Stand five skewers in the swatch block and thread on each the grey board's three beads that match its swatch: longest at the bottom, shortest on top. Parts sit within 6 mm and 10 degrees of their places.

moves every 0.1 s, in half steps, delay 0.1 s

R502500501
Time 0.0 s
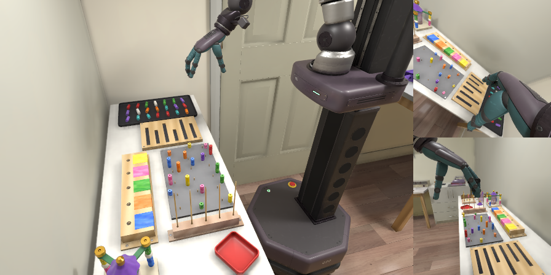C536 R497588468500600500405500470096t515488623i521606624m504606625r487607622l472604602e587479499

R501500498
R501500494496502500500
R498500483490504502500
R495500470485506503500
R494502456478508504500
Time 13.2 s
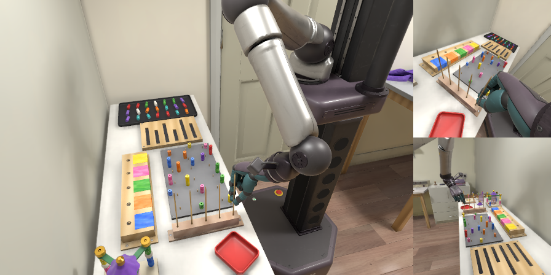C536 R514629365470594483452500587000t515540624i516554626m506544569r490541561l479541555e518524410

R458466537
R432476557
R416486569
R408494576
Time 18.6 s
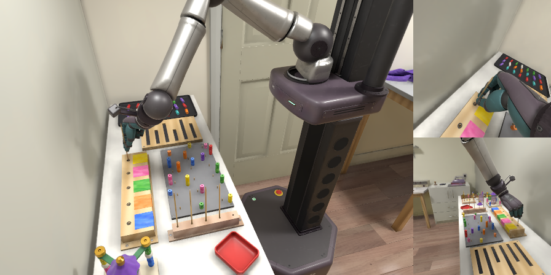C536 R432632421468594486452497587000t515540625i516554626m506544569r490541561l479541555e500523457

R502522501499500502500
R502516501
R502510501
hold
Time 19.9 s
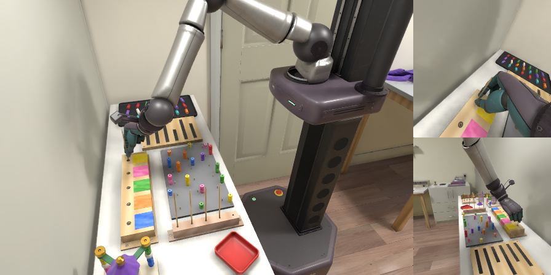C536 R432636421468594485452497587000t515537625i516557626m506544569r490541561l479541555e499526456

R502498501m500500502r500500502
R504498502m500500502r500500502l500499502
R511496506m500500502r500500502
R520496509m500500502r500500502l500500501
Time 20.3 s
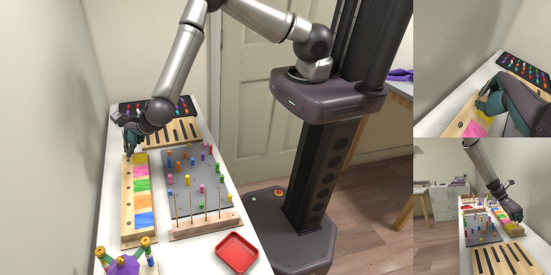C536 R432636421468594485452497587003t515534624i516560626m506544571r490541563l479539558e499526456

R536494508m500500502
R555494502
R574492480
R588494454501498498500
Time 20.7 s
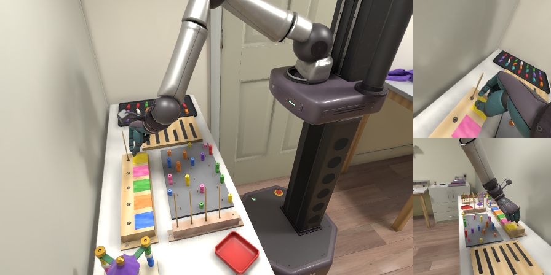C536 R437636422468593485452497587003t515534624i516560626m506544574r490541565l478539559e500523456

R595494432501494498500
R598496423499492497500
R599496419498492499500r500499501
R599496419498494499500
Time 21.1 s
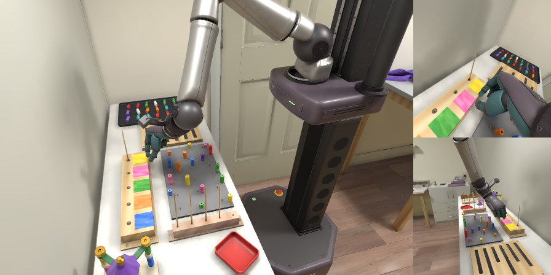C536 R453635411469594484449498586003t515534624i516560626m506544574r490541565l478539559e503520450

R599498419498494499500e509506444
R600498417499492497500e510510442
R599498419501492498500e510514438
R599496419500492500500
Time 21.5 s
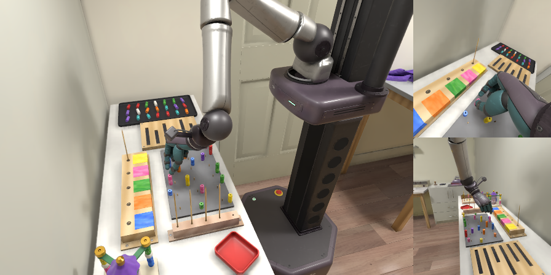C536 R471634396470594482446498584003t515534624i516560626m506544574r490540566l479539559e505520439

R599496419498492499500
R599496419498492499500
R599496421499492497500
R592496424499492497500
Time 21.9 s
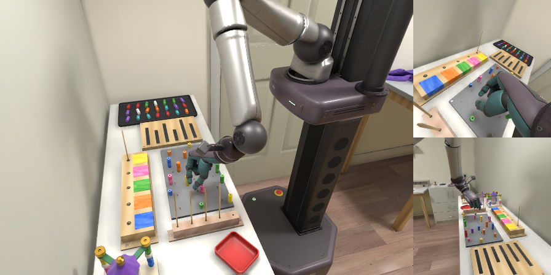C536 R489634381471594481441499581003t515534624i516560626m506544574r490540566l479539559e508522427

R581496432498492499500
R568498445498494499500
R550498461498494499500
R534498475
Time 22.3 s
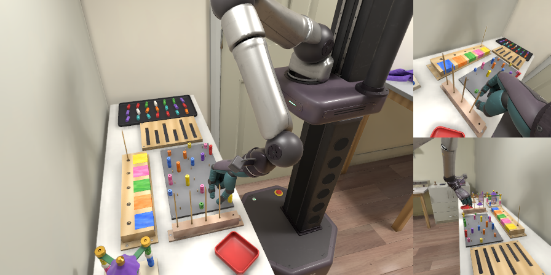C536 R504634368473594479438500578003t515534624i516560626m506544574r490540566l479539559e513525416

R519504490500496500500
R507508499
R500510504
R497508505
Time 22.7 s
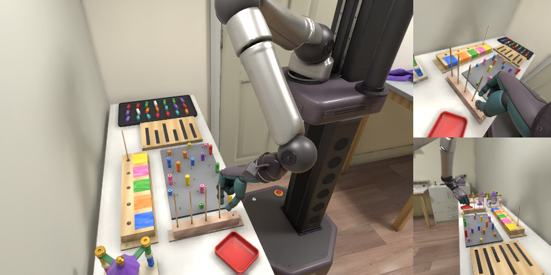C536 R508634365474594478436500577003t515534624i516560626m506544574r490540566l479539559e514526413

hold
hold
hold
R495500497
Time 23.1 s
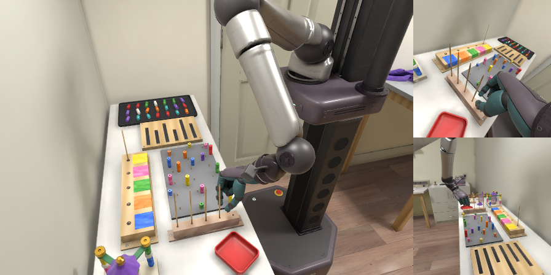C536 R508636365474594478436500577003t515534624i516560626m506544574r490540566l479539559e514527413

R489502492
R485504490
R487504491
R491502495
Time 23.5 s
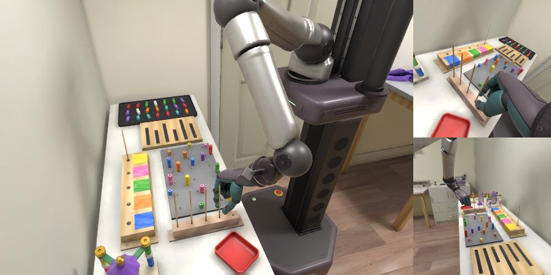C536 R506636363474594478436500577003t515534624i516560626m506544574r490540566l479539559e514527412

R496502498
hold
hold
R501498503
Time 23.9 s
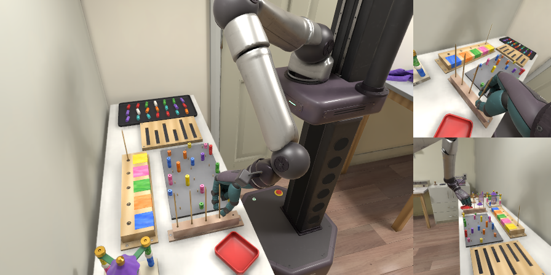C536 R505637363474594478436500577003t515534624i516560626m506544574r490540566l479539559e514528412

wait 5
Rt500504501i501493500
hold
Rt500505500i501492499
Rt500506500
R501496503t500503499i500496499
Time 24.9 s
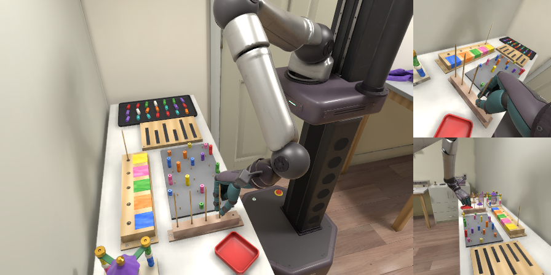C536 R505637363474594478436500577000t515537625i517553626m506544574r490540566l479539559e514528412

R501492503t501505498i501494498m500500498r500501498l500500499
R501488503m500500497r500500497l500500498
R502484501t501507498i501493498m500500497l501500497
R502484501m500500497r500500497
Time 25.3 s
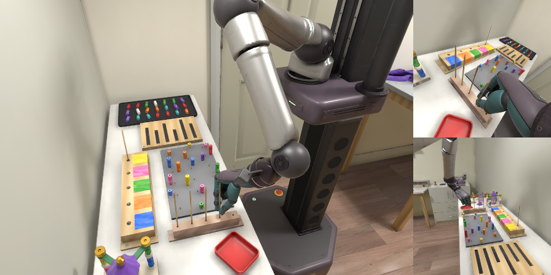C536 R505636363474594478436500577000t515538625i517552626m506544572r490540565l478539558e514527412

R502486501
R501490503
Rm500500499r499501499l500501499
hold
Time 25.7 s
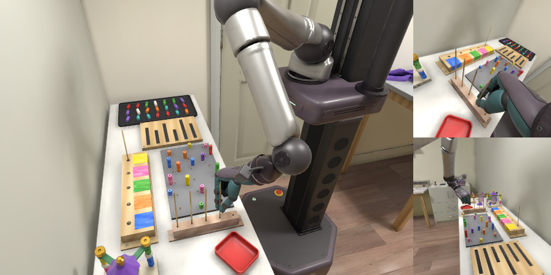C536 R505634363474594478436500577000t515538625i517552626m506544569r491540562l479539556e514526413

hold
R501494503
R501488503
R501480503
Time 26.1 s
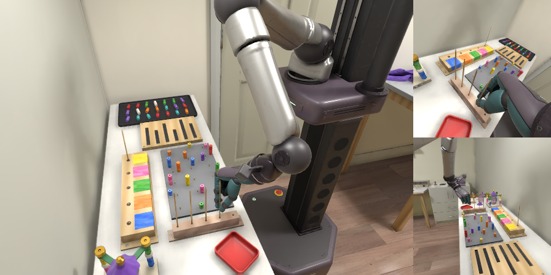C536 R505633363474594478436500577000t515538625i517552626m506544569r490541561l479540555e514526413

R501474503
R501466503
R497460505e499480520
R478460520
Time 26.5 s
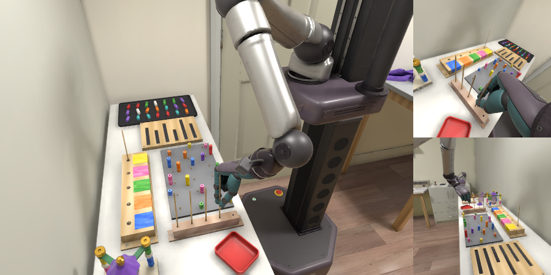C536 R505628363474594478436500577000t515538625i517552626m506544569r490541561l479540555e515523415

R453464538
R426478558
R411488570
R401496576
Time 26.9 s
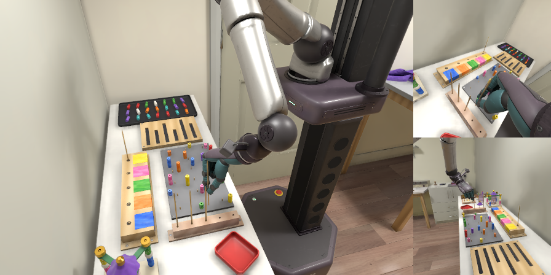C536 R496623370474594478436500577000t515538625i517552626m506544569r490541561l479540555e513518423

R400498578
R400498578
R399498580
R399498580
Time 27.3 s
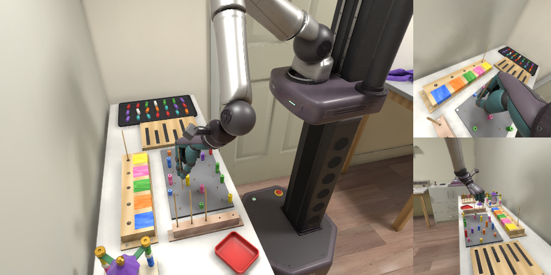C536 R477623383474594478436500577000t515538625i517552626m506544569r490541561l479540555e509514436

R399498580e484500569
R399498580
R399498580
R399500575
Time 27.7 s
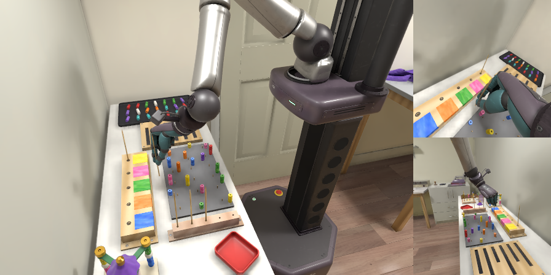C536 R459623397474594478436500577000t515538625i517552626m506544569r490541561l479540555e507513448

R401500567
R412504542
R427508518
R449510493
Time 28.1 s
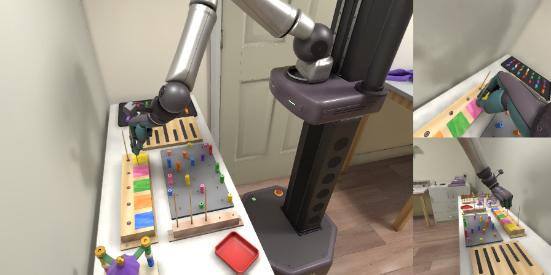C536 R441624407474594478436500577000t515538625i517552626m506544569r490541561l479540555e504516457

R467510485
R483512489
R494514499
R498512504
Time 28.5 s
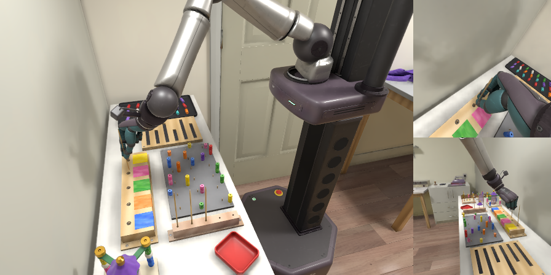C536 R435626405474594478436500577000t515538625i517552626m506544569r490541561l479540555e502520455

R500508504
R501504503
hold
hold
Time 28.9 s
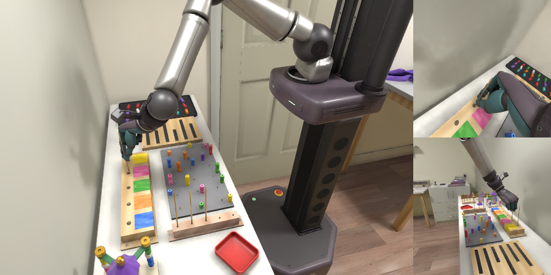C536 R435628406474594478436500577000t515538625i517552626m506544569r490541561l479540555e501521455

hold
R499500502
R499502502497500501500
R499506502
R499506502
R500508500
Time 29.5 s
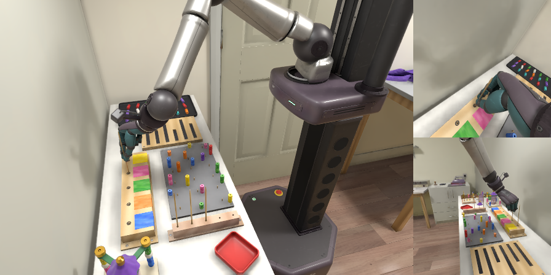C536 R435629406474594477436501577000t515538625i517552626m506544569r490541561l479540555e501522455

R502506501
R502506501
hold
R502502501
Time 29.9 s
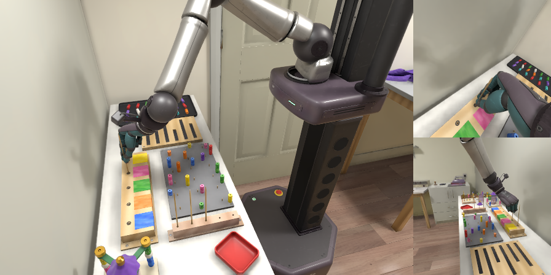C536 R434630406473594477436501577000t515538625i517552626m506544569r490541561l479540555e500523454

hold
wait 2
R502502501
R504504502
R502510501
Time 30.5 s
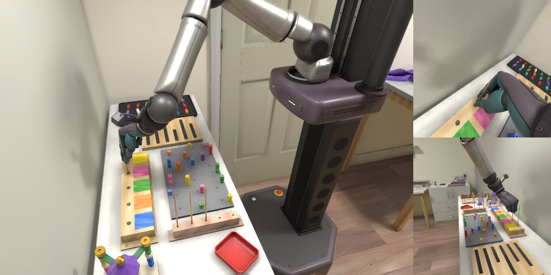C536 R434630406473594477436500577000t515538625i517552626m506544569r490541561l479540555e500523454

R502516501
R502522501
R502526501501500503500
R501522503
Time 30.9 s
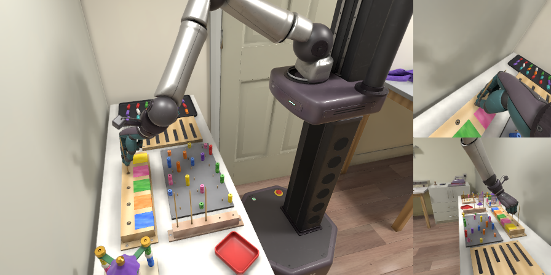C536 R434633405474594477436501577000t515538625i517552626m506544569r490541561l479540555e499525454

R502516501
R501508503
hold
hold
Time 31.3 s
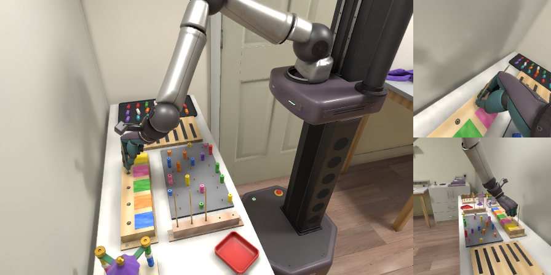C536 R434637405473594478436500577000t515538625i517552626m506544569r490541561l479540555e499527452

hold
Rt500504499i500497499
Rt499500500i500501500
Rt500498500i500502500
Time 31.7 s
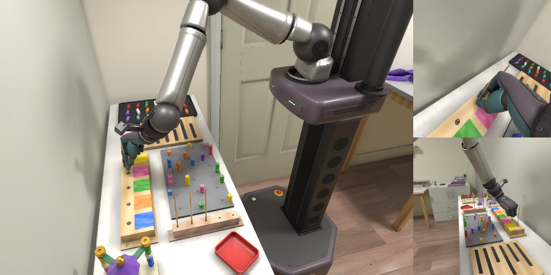C536 R434637406473594478436499577000t515537625i517552626m506544569r490541561l479540555e498527452

Rt500496500i499505501
Rt500495499i498512501m500500501r500500501l500500501
Ri498514500m500500503r500500502l500500502
Rt500500499i499508499m500500504
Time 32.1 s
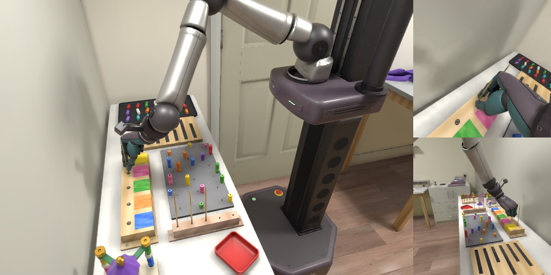C536 R434637406473594478436500577003t514533625i516556627m506544569r490541562l478540556e499527452

Ri500501498m500500504r500500502l500500502
Rt500502500i500498499r500500502
Rr500500502
Ri500499500l500499501
Rr500499501
R506498506m500500501
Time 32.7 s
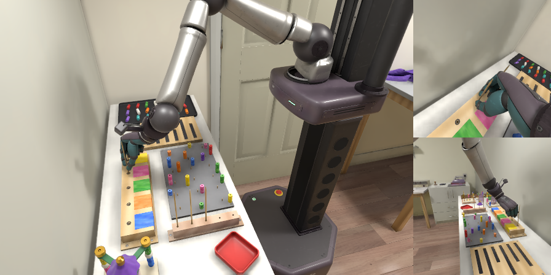C536 R434637406473594478436500577003t514534624i516560625m506544574r490541565l478540559e498527452

R513496509l501500501
R525494513
R543492514l501500501
R561492501e509482505
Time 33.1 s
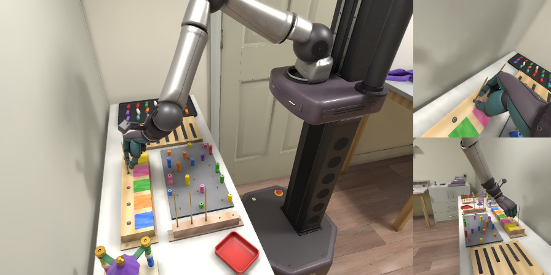C536 R437636407472593478436499577003t514534624i516559625m507544574r490540566l479540559e499526453

R577494475
R588494449
R595496432501500498500
R597496427
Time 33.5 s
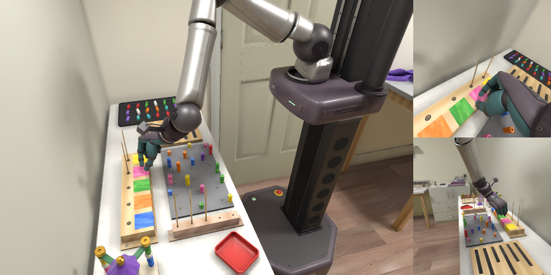C536 R451635402472593477436500577003t514534624i516559625m507544575r490540566l479539560e501523451

R598496425
R597496427
R597494424
R597494424
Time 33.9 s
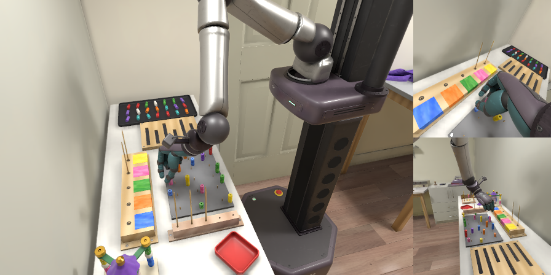C536 R468635388473594478436500577003t514534624i516559625m507544575r490540566l479539560e503523440

R597496424
R596496426e516518436
R595496428501500498500
R587496435
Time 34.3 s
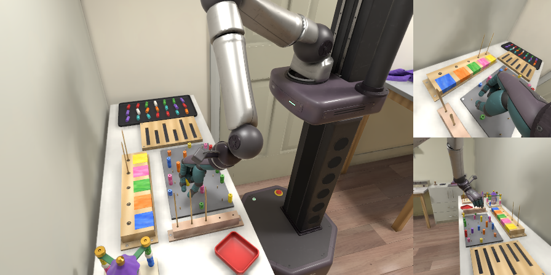C536 R485634374473594478436499577003t514534624i516559625m507544575r490540566l479539560e506524428

R575496445
R558498458
R541498470
R525500484498500499500
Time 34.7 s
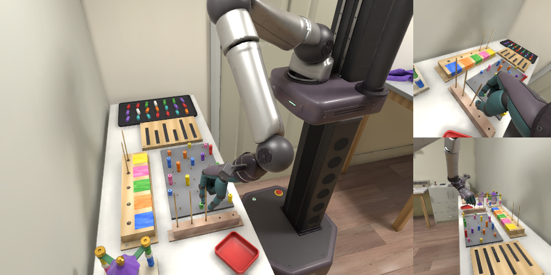C536 R498634364473594479436499577003t514534624i516559625m507544575r490540566l479539560e510527418

R512506495
R501508503
R497510505
hold
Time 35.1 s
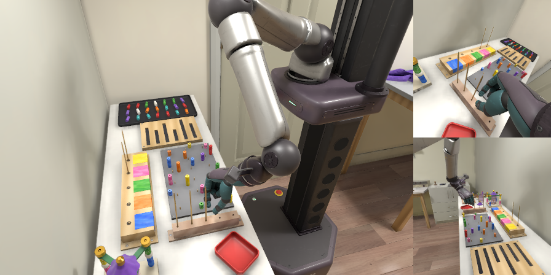C536 R500635363474594478436500577003t514534624i516559625m507544575r490540566l479539560e511529416

hold
hold
R495500497
R487502491
R484504487
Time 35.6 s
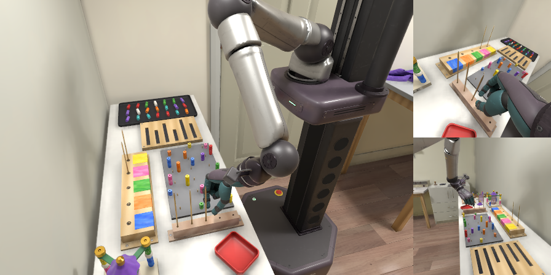C536 R499636363474594478436500577003t514534624i516559625m507544575r490540566l479539560e511529416

R485504490
R491502495
R496500498
R500500500
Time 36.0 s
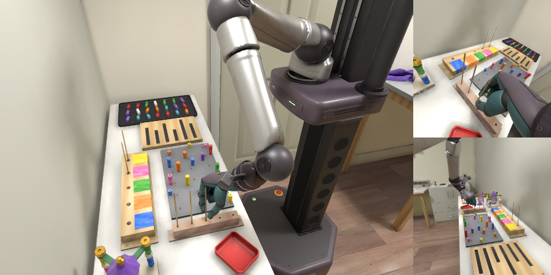C536 R496637361474594478436500577003t514534624i516559625m507544575r490540566l479539560e510531415

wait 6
R503500504
hold
hold
hold
Rt501505500i501496500
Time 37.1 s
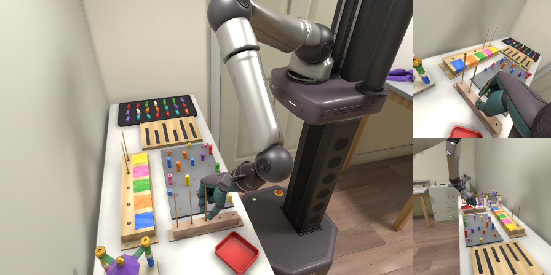C536 R496637360474594478436500577003t514534624i516559625m507544575r490540566l479539560e510531415

hold
Ri500495500
Rt500504500i500496500
Rt500504500i501495500
